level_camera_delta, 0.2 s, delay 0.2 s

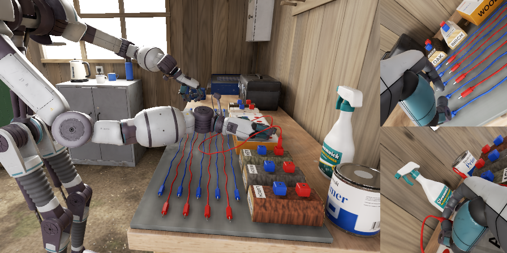R 289 281 759, 96 17 20, 21 -1 -98, 0, tips 23 47 132, 28 71 137, 8 56 79. L 15 299 1276, 11 96 24, -99 9 9, 3, tips 24 -41 133, 27 -76 136, 8 -54 93. Base. Camera 377, 0 33 94, 100 0 0

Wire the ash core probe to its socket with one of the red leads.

R492504495497500513500t506520489i504478485m500500500 L500500500500500500499t500500500i500499500m500500500 B500500500
